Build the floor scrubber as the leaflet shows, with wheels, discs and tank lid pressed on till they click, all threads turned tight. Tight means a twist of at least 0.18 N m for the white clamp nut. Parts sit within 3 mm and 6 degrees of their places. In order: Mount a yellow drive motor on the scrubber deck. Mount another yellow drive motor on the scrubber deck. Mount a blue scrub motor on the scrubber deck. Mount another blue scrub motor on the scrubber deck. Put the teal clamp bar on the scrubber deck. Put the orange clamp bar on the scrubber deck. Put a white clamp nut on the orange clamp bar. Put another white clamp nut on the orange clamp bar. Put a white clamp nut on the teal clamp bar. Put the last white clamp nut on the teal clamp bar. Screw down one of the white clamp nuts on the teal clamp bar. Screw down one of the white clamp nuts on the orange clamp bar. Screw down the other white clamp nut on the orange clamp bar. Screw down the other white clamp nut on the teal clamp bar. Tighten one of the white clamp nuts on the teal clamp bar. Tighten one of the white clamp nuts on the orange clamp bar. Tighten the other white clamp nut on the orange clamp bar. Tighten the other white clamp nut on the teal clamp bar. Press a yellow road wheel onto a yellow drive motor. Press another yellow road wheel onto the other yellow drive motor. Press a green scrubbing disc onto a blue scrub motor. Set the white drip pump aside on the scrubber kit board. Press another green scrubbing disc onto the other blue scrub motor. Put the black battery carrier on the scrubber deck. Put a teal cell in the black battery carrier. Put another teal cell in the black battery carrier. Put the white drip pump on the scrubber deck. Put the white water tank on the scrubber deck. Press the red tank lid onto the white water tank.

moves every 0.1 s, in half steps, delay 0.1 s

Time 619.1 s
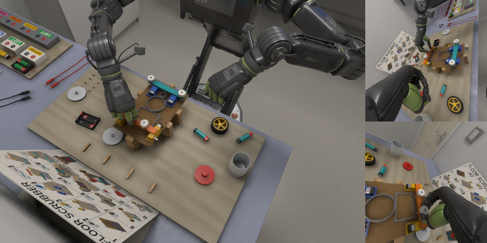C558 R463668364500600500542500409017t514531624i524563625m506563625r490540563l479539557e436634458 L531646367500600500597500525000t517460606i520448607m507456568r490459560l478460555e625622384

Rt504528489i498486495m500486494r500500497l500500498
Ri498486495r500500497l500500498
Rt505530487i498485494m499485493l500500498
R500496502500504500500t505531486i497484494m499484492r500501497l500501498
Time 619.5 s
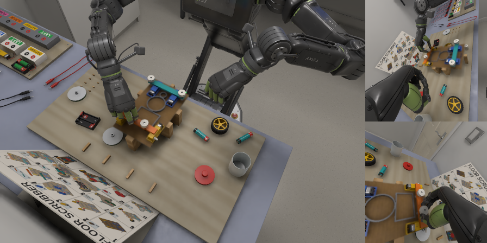C558 R463668364500600500542500409017t515531624i524563625m507563625r490540559l479540554e436634458 L531646367500600500597500525000t517460606i520448607m507456568r490459560l478460555e625622384

R500496502500522500500t505532486l500501498 Lt501498499
R500496502500540500500t506534485i497483494m500483492
R499498504498550500500t506536483i497482493m499482491r499501499l500501499
R499498504498552500500t507536483
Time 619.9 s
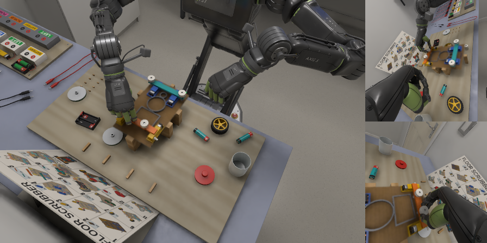C558 R463668364501600500523500403016t513531624i524562625m507563625r490541557l478541552e435634459 L531646367500600500597500525000t517460606i520448607m507456568r490459560l478460555e625622384

R499498504500552500500t508536483r500501499
R500498502502552500500
R498498502502552500500
R496498501500550502500t510536483i496485494m498480490r499501499
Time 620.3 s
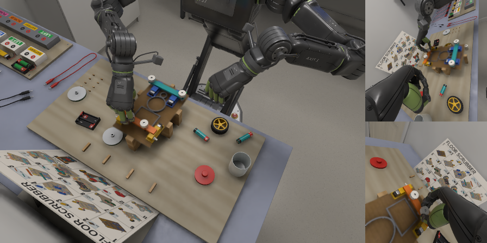C558 R464668364501600500485500401015t513532624i524560625m507564626r490542556l478542551e436635459 L531646367500600500597500525000t517460606i520448607m507456568r490459560l478460555e625622384

R495496503500538502500
R493496503500526500500
R493498505500520500500
R497498504500494500500
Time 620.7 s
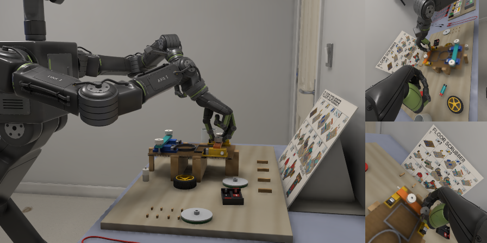C511 R526567542500600501600500496015t513532624i523560624m505564625r489543556l478542551e449535486 L500546604500600500443500582000t517460606i520448607m507456568r490459560l478460555e451522686

hold
hold
hold
hold
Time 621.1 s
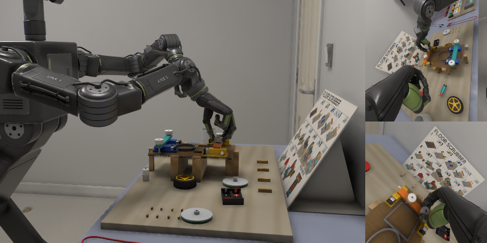C511 R526567542500600500600500500015t515532624i523560625m505563625r489543556l478542551e449535486 L500546604500600500443500582000t517460606i520448607m507456568r490459560l478460555e451522686

R497496494500514500500
R497496489499526502500
R497496489499532502500
R497496489500532500500
